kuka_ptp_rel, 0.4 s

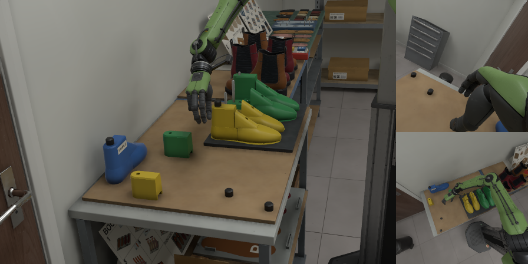R joints -42 80 76 28 80, 378 -536 183, 22 19 -96, 96 13 25, 55, tips 15 12 125, 23 82 126, 6 82 126, -10 40 66. Torso joints 905. Base. Camera 1586 101 746, -80 -44 -41, -46 89 -7

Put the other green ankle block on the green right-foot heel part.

PTP_REL {A1 -2.14, A2 1.36, A3 -2.71, A4 -0.56, A5 -1.46}
GRIP(58.8)
SET_thumb({thumb_x 0.0, thumb_y -2.3, thumb_z 0.0})
SET_index({index_x 0.0, index_y 2.4, index_z 0.0})
SET_middle({middle_x 0.0, middle_y 2.5, middle_z 0.0})
